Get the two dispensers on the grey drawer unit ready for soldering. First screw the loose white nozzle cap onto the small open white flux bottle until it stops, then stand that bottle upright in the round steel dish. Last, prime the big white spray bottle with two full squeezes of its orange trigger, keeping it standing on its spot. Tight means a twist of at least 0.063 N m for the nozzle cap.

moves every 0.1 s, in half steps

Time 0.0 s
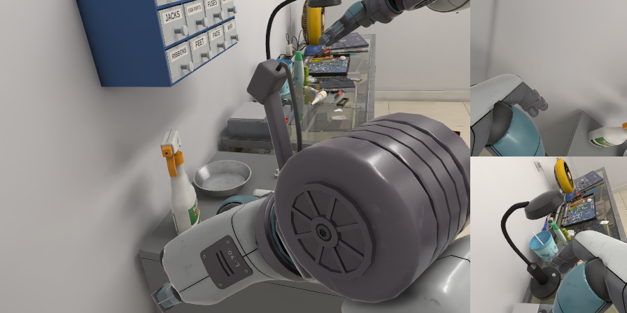C528 R556547498418554516528515595119t521486652i530630654m506630655e690524518 L490569330502557582586458527119t521513652i530370654m506370654e562615237

hold
hold
Ri501500500m501500500
Ri503500500m502500500
Rm503500500
Ri503501500
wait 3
Ri500497501 L501500503
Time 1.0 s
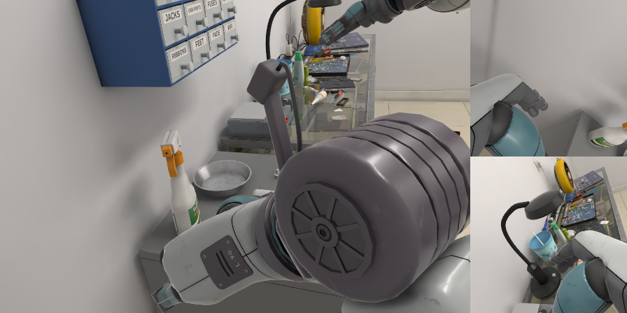C528 R556547498418554516528515595119t521486652i534630654m509630655e690524518 L490569330502557582586458527119t521513652i530370654m506370654e562615237

R495500502503496499500t500503501i500494501m500496500 L502502510498506504500t500497501i500503501m500504500
R489502504506490496500t500507501i500491501m500493500 L504502520496512509500t500493501i500507501m500507500
R485504508509486496500t500510501i500490500m500490500 L507504530494516513500t500490501i500510501m500510500
R480504508511482496500t500511501i500490500m500489500 L510504538492520516500t500489500i500511500m500511500
R478504509513480496500t500510500i500489500m500489500 L512506547488526519500t500490500i500510500m500511500
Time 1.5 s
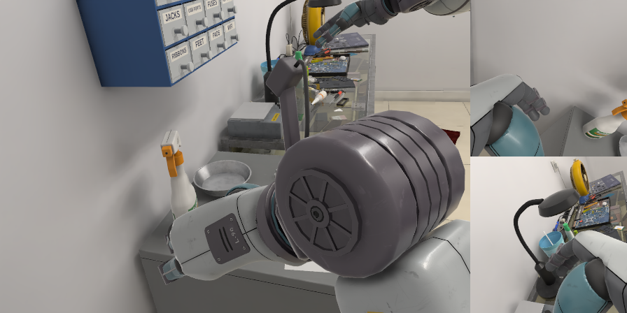C528 R552548499418556511517507598099t522498653i534616655m509618654e691527518 L492570337507562578593468517099t522502653i530383655m506382654e561615238

R475506510516476495500t500511500i500489500m500489500 L511506553487528521500t500490500i500510500m500511500
R472506511516474495500t500511500i500489500m500489500 L513508554489528521500t500489500i500510500m500511500
R471508508516474495500t500511500i500489500m500489500 L513508554489530521500t500488500i500511500m500511500
R472508506518472496500t500511500i500489500m500489500 L514508552489530521500t500488500i500511500m500512500
R472508502518472496500t500510500i500489500m500489500 L514508552489530521500t500489500i500510500m500511500
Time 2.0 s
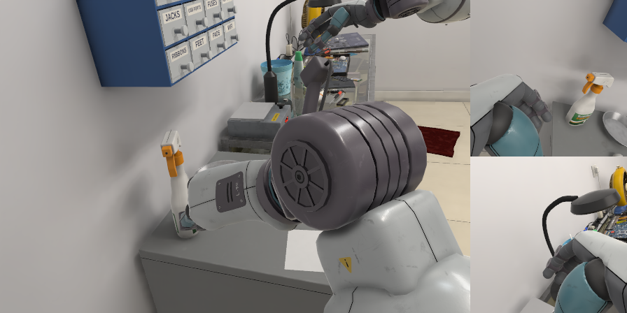C528 R545550501420560501496493600068t522513653i534600655m509603655e694534518 L495573350513571569599486495069t522487653i530398655m506397654e556613242

R474510498516474495500t500509500i500489500m500488500 L515510550488528523500t500494500i500504500m500502500
R474512494517474493500t500509500i500489500m500488500 L516512548488528523500t500502500m500501500
R476514490519472494500t500509500i500494500m500488500 L516512548489530521500t500501500i500502500m500502500
R476514490518472496500t500510500i500494500m500495500 L516512548489530521500i500501500m500501500
R476514490516472495500t500508500m500496500 L516512548489530521500t501487499i500509499m500504499
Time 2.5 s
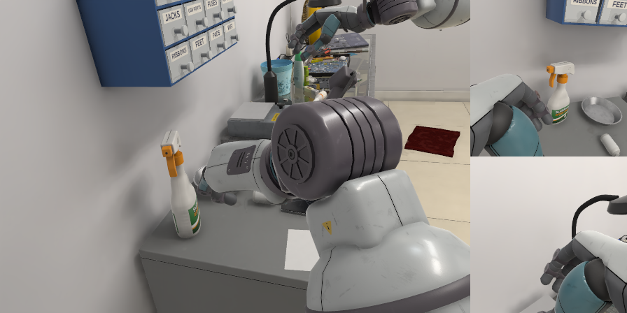C528 R538554499425566492469476592038t521528654i534586655m509586655e694537518 L500576364514582555594506466059t522483653i530403655m506403655e552612246

R476516486516472495500t500506499i500494499m500496499 L516512548489530521500t500499500i500501500m500501500
R479516480516472495500t500500499i500499500m500498500 L515514546489528521500t500498500i500502500
R480518481516474495500t500501500 L516514544489528521500t499503500i500497500
R482520478517474493500 L516516544489530521500i500498500
R481522475517472493500 L514516543489530521500
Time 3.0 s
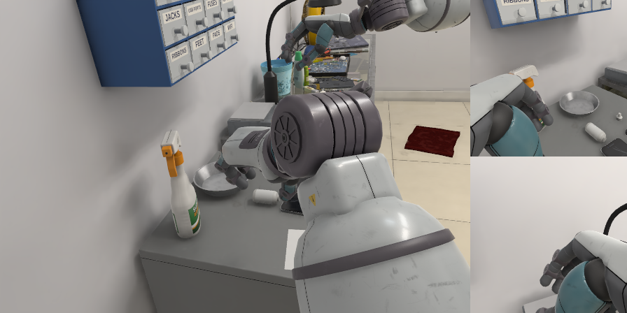C528 R533559493433573485446466577032t522531653i534584655m509584655e693534518 L504581375510590542578519441054t521479653i530405655m506404654e547611252

R482522473517472493500 L515516541489530521500
R484522474516474495500 L515516541489528521500
R485524472516474495500 L515518541489528521500
R486526470517472493500 L513518540489530521500
R487526469517472493500 L512518539489530521500
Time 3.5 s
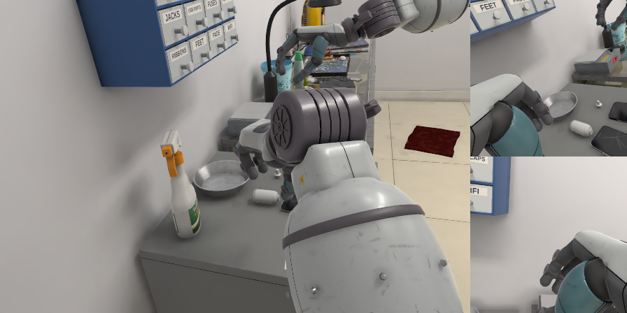C528 R529566486442580482427460555032t522532653i534584655m509584655e689527518 L508585386501595531555525420055t521479653i530404655m506404654e542609258

R489526468516474495500 L512518538487530521500
R491528464516474495500 L512518538487528521500
R491530464517472493500 L511518537489528521500
R491530464517472493500 L509518536489530521500
R491528464517474493500 L510520534489530521500
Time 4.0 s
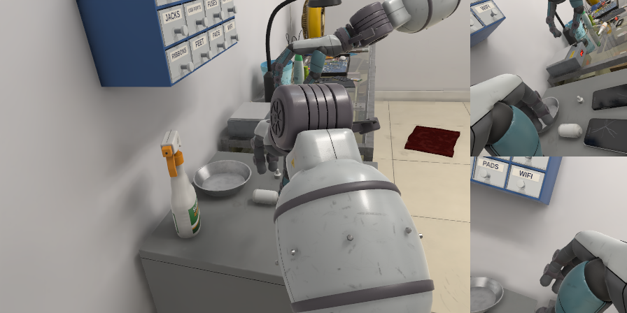C528 R527574476452586482414458528032t522532653i534584655m509584655e682516517 L510591395489597521526524406055t521479653i530404655m506404654e538606265

R494532463517474493500 L510520534489530521500
R495532462517472493500 L510520534489530521500
R495532462515472492500 L505518534487528521500
R495532462515474492500 L503518533487528522500
R497532462516476495500 L504518531489528521500
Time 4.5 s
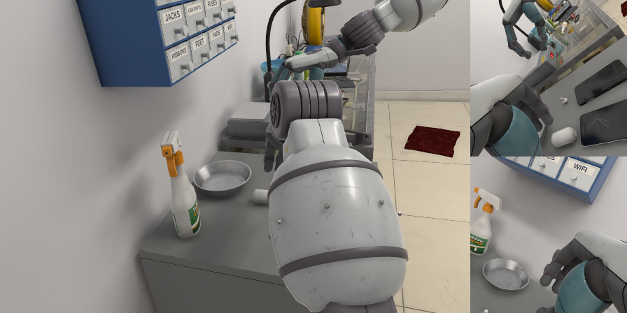C528 R525583466462591486408462500032t522532653i534584655m509584655e670502515 L511596404474595515495515401055t521479653i530404655m506404654e533603273

R497530465514476494500 L504518531489528521500
R500526469512478495500 L502516528490526520500
R498524472512480495500 L501514525491524518500
R499522475511484496500 L503514521491522513500
R499518479509486496500 L502510519494518513500
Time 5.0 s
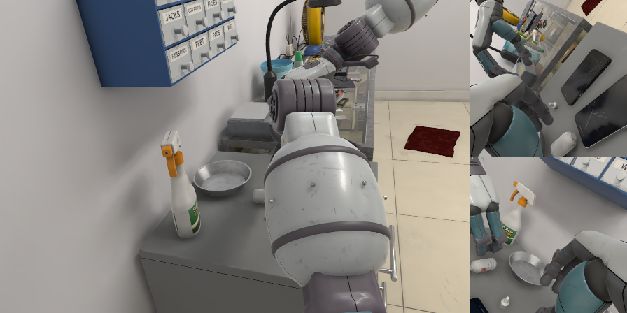C528 R525589459468594490408467479032t522532653i534584655m509584655e659494511 L511600411462591514472503404055t521479653i530404655m506404654e529600279

R499514484506490496500 L502508514496512509500
R499508488505492498500 L502506510496510507500
R500506491
L501502503
hold
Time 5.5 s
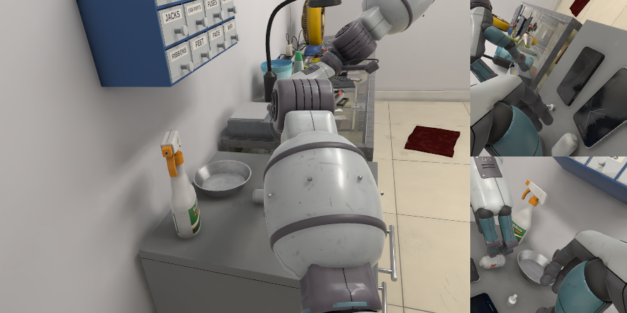C528 R525591457470595491409469474032t522532653i534584655m509584655e655491510 L512601413459590515466500406055t521479653i530404655m506404654e529599281

L500500500
hold
Re503506504
Re507514508
Re510524512
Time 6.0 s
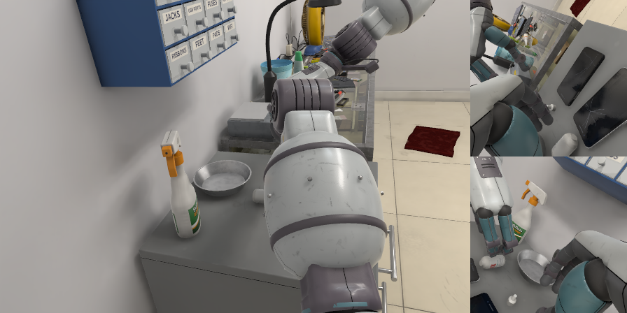C528 R525591457470595491409469474032t522532653i534584655m509584655e656492511 L512601413459590515466500406055t521479653i530404655m506404654e529599281

Re512526513
R500498500e512530513
Re513532513
Re513536513
Re514544516
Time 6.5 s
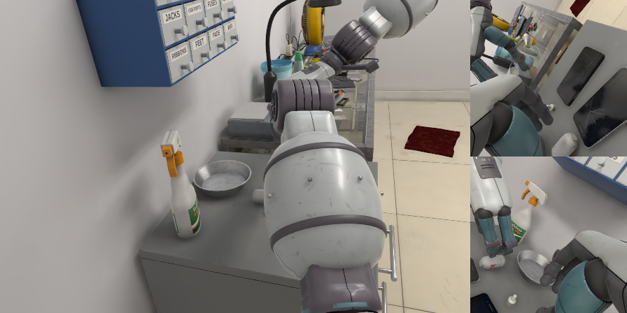C528 R525591457470595492409469474032t522532653i534584655m509584655e659500514 L512601413459590515466500406055t521479653i530404655m506404654e529599281

Re514546516
Re514548516
Re513548513
Re513550513
Re513554513
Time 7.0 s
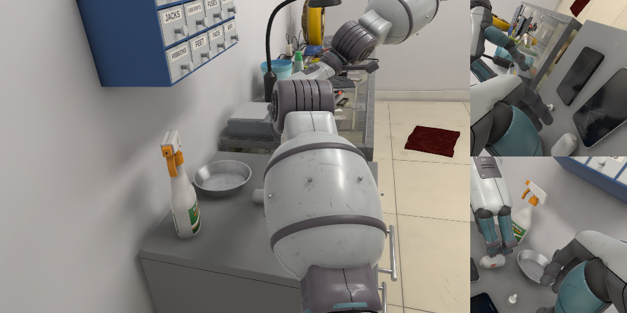C528 R525591457470595492409469474032t522532653i534584655m509584655e662513518 L512601413459590515466500406055t521479653i530404655m506404654e529599281

Re512546511
Re507548508
Re510542507
Re510540507
Re506540505
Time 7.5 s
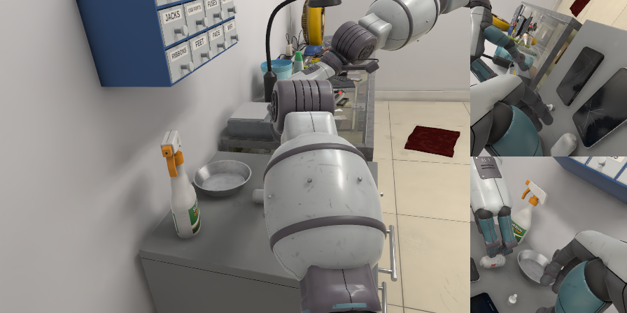C528 R525591457471595491409469474032t522532653i534584655m509584655e665525520 L512601413459590515466500406055t521479653i530404655m506404654e528600281

Re504536504
Re504538504
Re504534504
Re504532502 Le501502503
Re504532502 Le502500501
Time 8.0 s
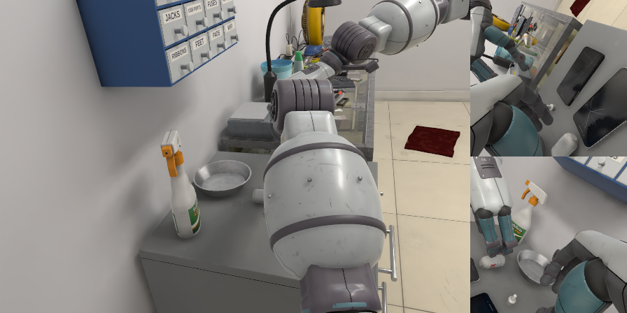C528 R525591457470595491409469474032t522532653i534584655m509584655e666534521 L512601413459590515466500406055t521479653i530404655m506404654e529599281

Re502528501
Re502528501 Le498506504
hold
hold
hold
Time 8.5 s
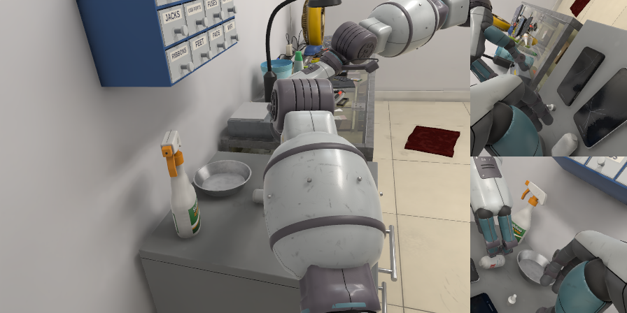C528 R525591457470595491409469474032t522532653i534584655m509584655e667539521 L512601413459590515466500406055t521479653i530404655m506404654e528600281

R500500500 L500500500
hold
L499502502t500499500i500502500m500501500
L497510505t500498500i500501500
L492522512500498500500t501492499i500505499m500503499
L487534516t500498500i500502500m500502500
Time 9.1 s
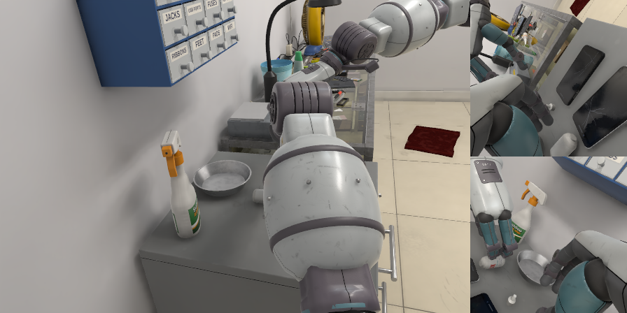C528 R525591457470595491409469474032t522532653i534584655m509584655e667539521 L511603414459590515467500406051t522477653i530406655m506405654e529601282

L485540517500498500500t500495500i500504500m500502500
L485538512500498500500t499502501i500499501
L485532508i500499500
L488526505
L491520504
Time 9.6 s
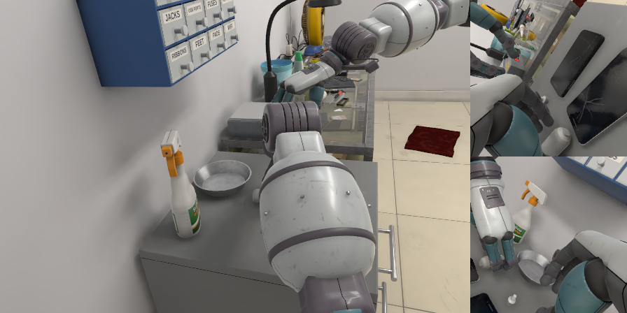C528 R525591457470595491409469474032t522532653i534584655m509584655e667539521 L507612417459590514468500405048t521476653i530407655m506407654e531605283

L495512502t500501500
hold
hold
hold
L500502500
L500506500
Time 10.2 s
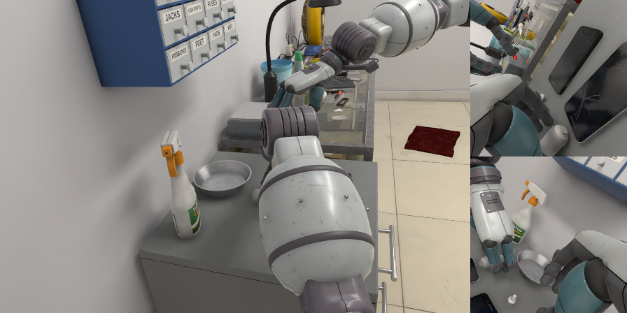C528 R525591457470595491409469474032t522532653i534584655m509584655e667539521 L506614417459590514468500405049t521477653i530407655m506407654e531605283

L500508500
L500508500
L500510500
L500510500
L500510500
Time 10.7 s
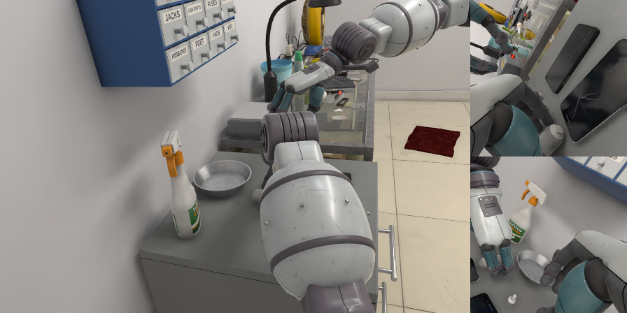C528 R525591457470595491409469474032t522532653i534584655m509584655e667539521 L507616417459590514468501405049t521477653i530407654m506407654e532606283

L500500500
hold
hold
hold
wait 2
Lt500497500i500502500m500502500
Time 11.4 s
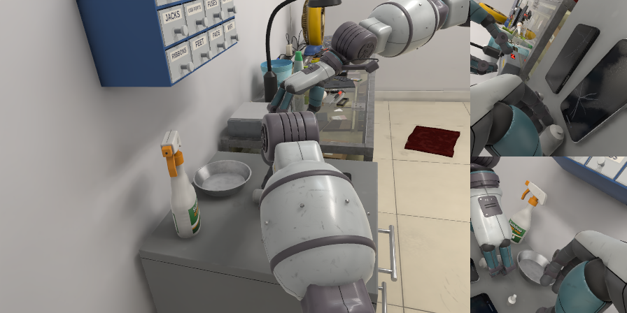C528 R525591457470595491409469474032t522532653i534584655m509584655e667539521 L507616417459590514468500405049t521477653i530407654m506407654e532606283

L498500499t500494500i500505500m500505500
L498498499
Lt500495500i500505500m500505500
Lt500496500i500504500m500505500
Lt500496500i500504500
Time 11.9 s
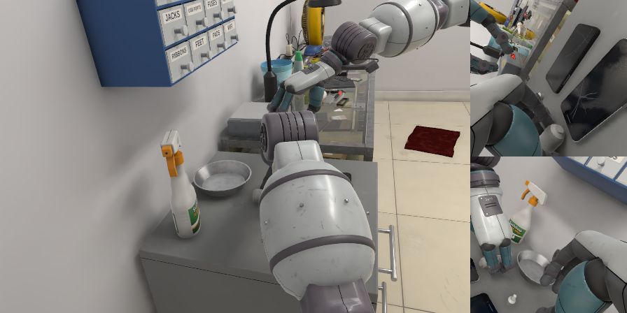C528 R525591457470595491409469474032t522532653i534584655m509584655e667539521 L506616417459590514468500405036t521470654i529413654m506414654e532606283

Lt500495500i500505500m500505500
Lt500495500i500505500m500505500
Lt500495500i500505500
Lt500500499i501500500m500501500
Lt500494498i500503499m500501499
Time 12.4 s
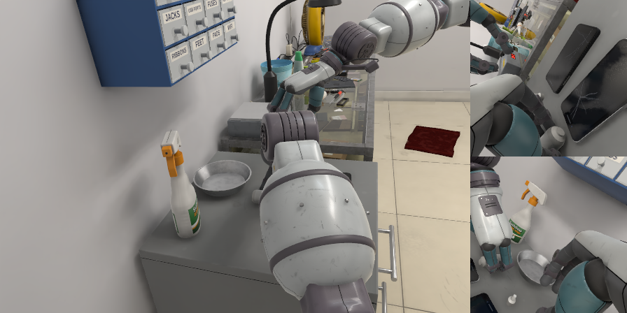C528 R525591457470595491409469474032t522532653i534584655m509584655e667539521 L506616417459590514468500405028t521467654i530418655m506419655e532606283

Lt501487497i500507498m500503499
Lt502480495i500512497m500506498
hold
Li500513496m500507497
hold
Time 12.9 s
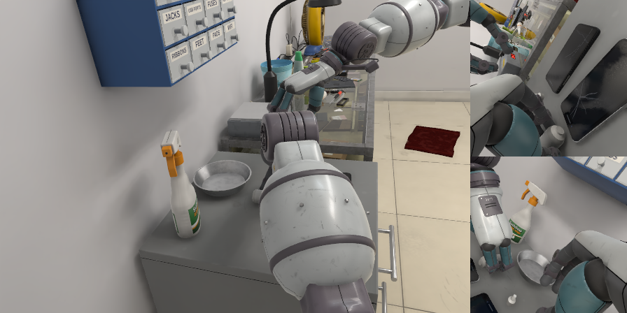C528 R525591457470595491409469474032t522532653i534584655m509584655e667539521 L506616417459590514468500405024t522463653i530419655m506419654e532606283

Lm500507498
Li499512497m500506498
hold
hold
hold
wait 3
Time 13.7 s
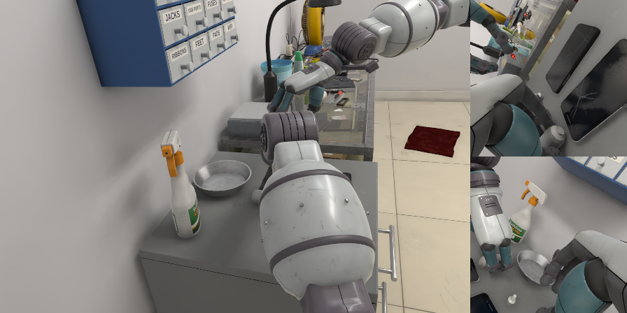C528 R525591457470595491409469474032t522532653i534584655m509584655e667539521 L506616417459590514468500405024t522464653i530419655m506420654e532606283

Rt500501500i500499500 L508482497502496496500
Rt500505499i500497499m500498499 L516464495506490492500
Rt500502500i500499500m500499500 L521454493511486488500
L520458492513484484500
L515472496514480480500
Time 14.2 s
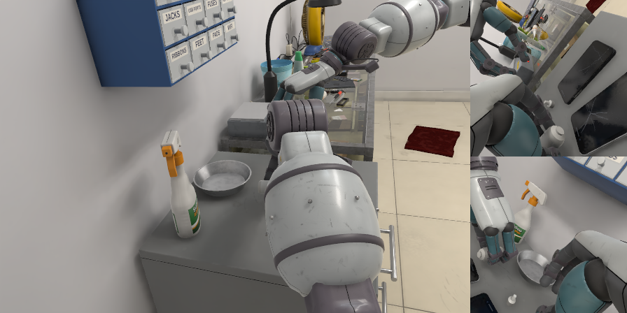C528 R525591457470595491409469474027t522534653i534582654m509583654e667539521 L510608416464592516476507403024t522464653i530419655m506420654e532607282

L512486499516478477500
L511494501516476477500
L509492500518476478500
L509492500518476478500
L512494499518476478500
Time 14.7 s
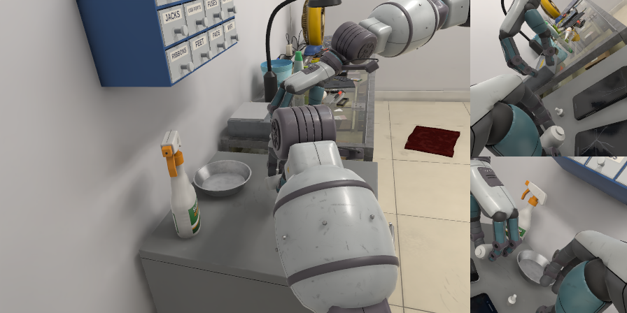C528 R525591457470595491409469474029t522534653i534583655m509583654e667539521 L514605416480595524500525403024t522464653i530419655m506420654e538615281

L509494500518476478500
L511494501519476476500
L512494499516476477500
L510496498516476477500
L510494498518476478500
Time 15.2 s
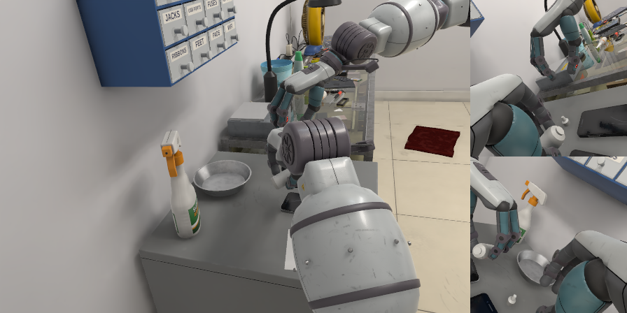C528 R525591457470595491409469474029t522534653i534583655m509583654e667539521 L517603416494593536527536411024t522464653i530419655m506420654e547624280

L512494499518476478500
L511496501518476478500
L509498500518478478500
L508500497516476477500
L508500497516476477500
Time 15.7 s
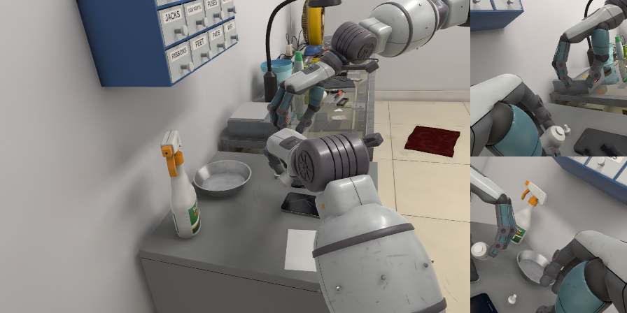C528 R525591457470595491409469474029t522534653i534583655m509583654e667539521 L520601417505585552557540428024t522464653i530419655m506420654e558635282

R496504496502500496500 L507502499518476478500
R492510489501500494500 L505502498518476478500
R486516484503500490500 L505504498516476477500
R484518483504500488500 L505504498516476477500
R481520479505500487500 L507506499518476478500
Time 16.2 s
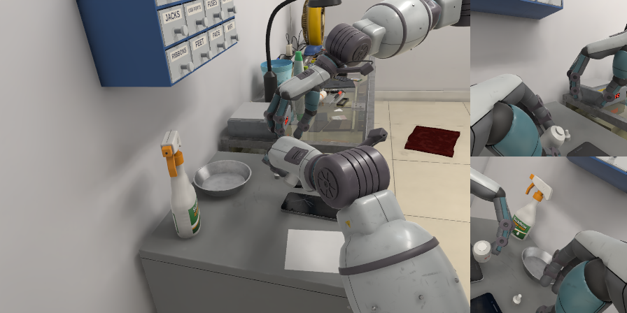C528 R523594454477597493407476473028t522534653i534583655m509583654e660538521 L522602417510575566579535449024t522464653i530419655m506420654e573646288

R480524477505500487500 L507504499518476478500t500483495
R477526475505500485500 L507504499516476477500
R475528474506500483500 L505506498516476477500e550524521
R475526474506500483500 L507506499516476477500e537516503
R480526474505500485500 L507504499518476478500e529512497
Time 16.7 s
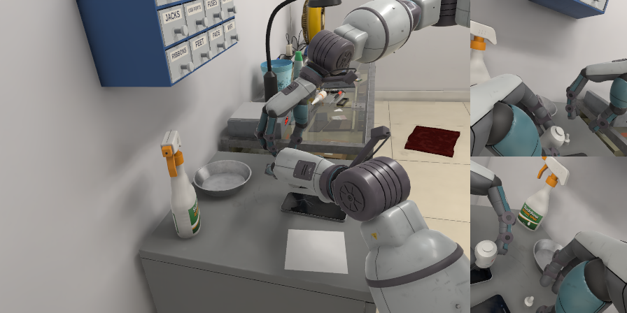C528 R518602448491600497404491472028t522534653i534583655m509583654e643535519 L523602417508561579594522473024t521464653i530419655m506419654e587653293

R481526479505500487500 L509504500517476479500e528510498
R486530484504500488500 L509504500515478479500e525508499
R490530488502500492500 L506504501514480480500e519504498
R495530493 L506504501513482484500e512504495
R499526497 L505502498510484485500e510504498
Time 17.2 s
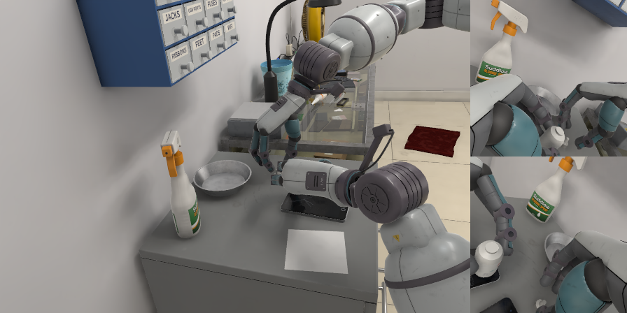C528 R515609444500600500404500472028t522534653i534583655m509583654e632535517 L525603417502548587600506494024t521464653i530419655m506419654e593655292

R500522500 L504502500509488487500e511504501
R500518500 L504502502507492490500e507502499
R499514502 L503502499505494494500e500500496
R500508500 Lt502483495
R500502500 L500500500500498500500
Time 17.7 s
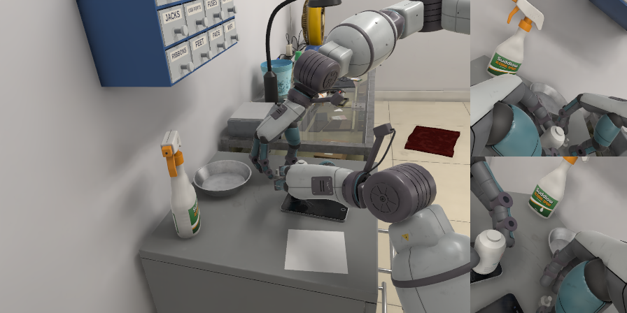C528 R514613444500600500404500472028t522534653i534583655m509583654e632537517 L526603417499543590600498502024t521464653i530419655m506419654e594656292

hold
hold
R500500500
R500502500
R500506500
R500508500
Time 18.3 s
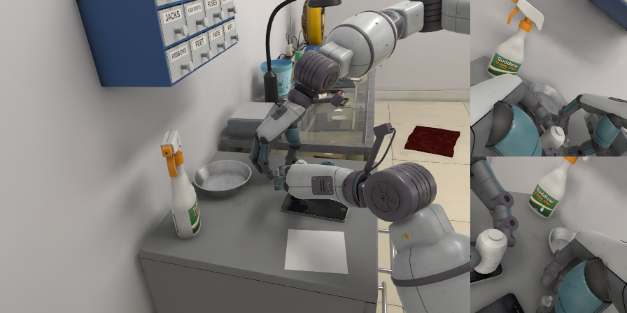C528 R515614444500600500404500472028t522534653i534583655m509583654e632537517 L526603417498543590600498503024t521464653i530419655m506419654e595656292

R500508500
R500508500
R500508500
R500510500
R500510500
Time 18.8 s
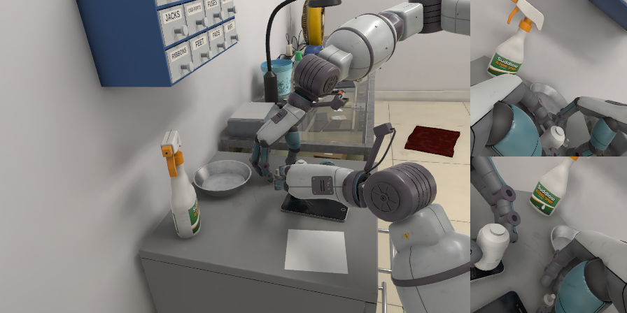C528 R514616444500600500404500472028t522534653i534583655m509583654e632538517 L526603417498543590600498503024t521464653i530419655m506419654e595656292

R500508500e495490497
R500500500e500500500
hold
hold
hold
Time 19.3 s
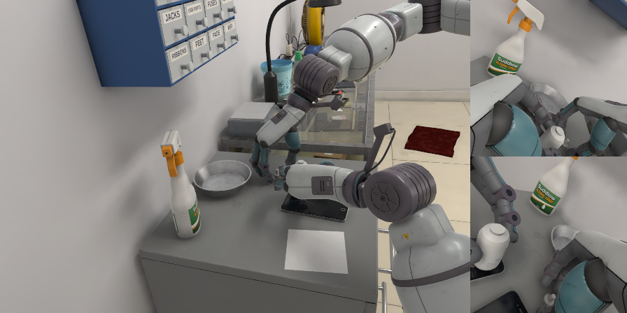C528 R514616444500600500404500472028t522534653i534583655m509583654e631538517 L526603417498543590600498503024t521464653i530419655m506419654e595656292

hold
hold
Rt500503500i500496500m500497500
Rt500505500i500494500m500495500 Lt503483496i500513496
Ri500494500
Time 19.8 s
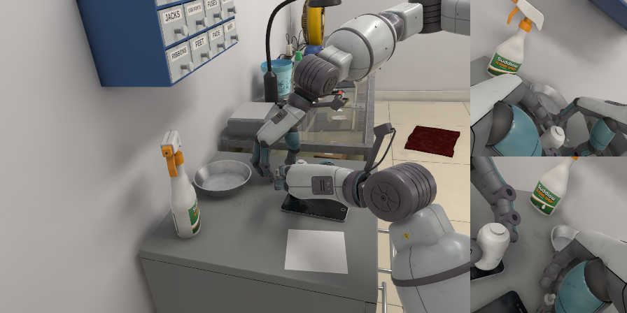C528 R514616444500600500404500472022t522537653i534578655m509580655e632538517 L526603417498543590600498503024t521464653i530419654m506420654e595656292

Rt500505500i500494500m500495500
Rt500504500i500494500m500495500
Rt499504500i500494500m500495500
Rt499505500i500494500m500495500
Rt500505500i500494500m500495500
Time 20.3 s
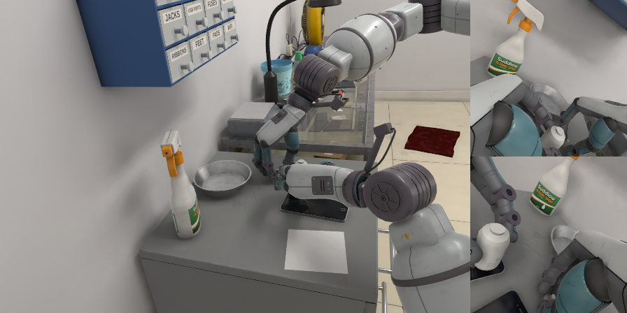C528 R514616444500600500404500472010t522541654i534570655m509574655e632538517 L526603417498543590600498503024t521464653i530419654m506420654e595656292

Rt500500499i500494500m501500500
Rt500505498i499498499m500497498
Rt500510497i499497498m500495497
Rt501514496i499497497m499493497
Ri499496498
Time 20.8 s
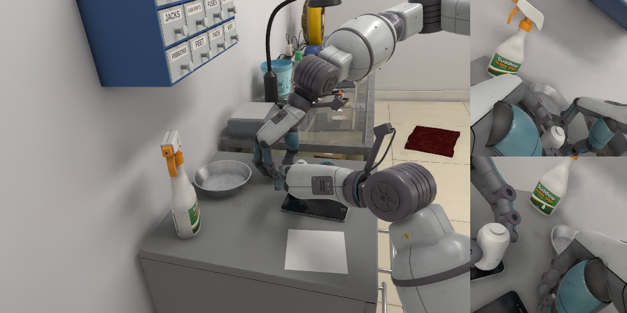C528 R514616444500600500404500472005t522544653i533565653m509573655e632538517 L526603417498543590600498503024t521464653i530419654m506420654e595656292

Rm499493497
Rt499511497m500492497
hold
Rt499507498i500499500m500494498
hold
Ri500499500
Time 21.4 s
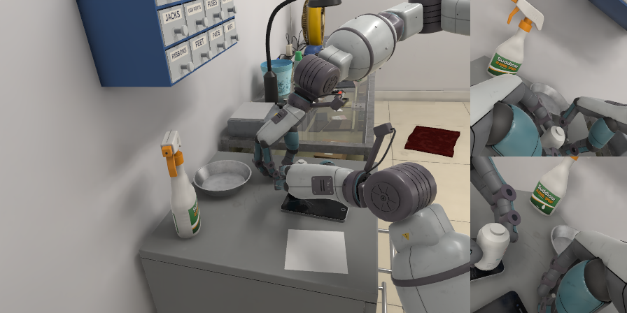C528 R514616444500600500404500472005t522544653i533565653m509573655e632538517 L526603417498543590600498503024t521464653i530419654m506420654e595656292

Rt498507498i500500499
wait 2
R501484498
R502464496
R504444491t498508498i500500501m500493497
R508434484501500498500
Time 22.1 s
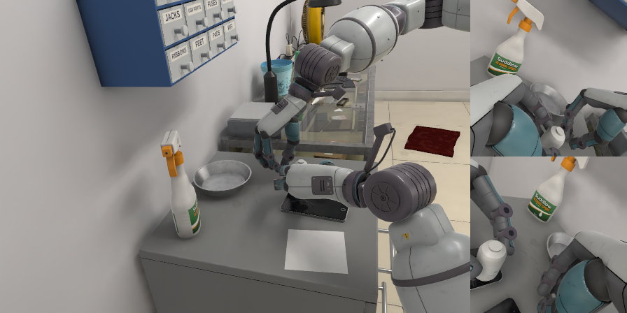C528 R515608442500600500404500472005t522544653i533566653m509574655e632535517 L526603417498543590600498503024t521464653i530419654m506420654e595656292

R515426470t498509497m500492496e499470497
R520424456i500499500e496472496
R523428451t498510497e494474495 Le500500500
R523436449e489472495
R524456447t498511496m499491496e487478494
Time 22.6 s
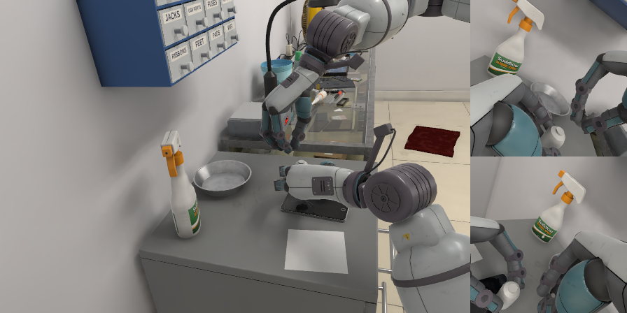C528 R521590431500600500404500472004t522544653i533565654m509573655e631528516 L526603417498543590600498503024t521464653i530419654m506420654e595656292

R522470448t498512496i499499499e482480491
R522492453m499490496e483490494
R520502461e485498495
R515506470
R512506477
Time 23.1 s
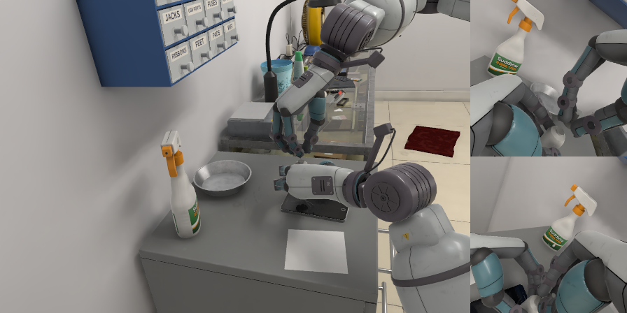C528 R525588420500600500404500472004t522545653i533565653m509573655e627525514 L526603417498543590600498503024t521464653i530419654m506420654e595656292

hold
R502500496
hold
R500500500
hold
R503502499
R503504499
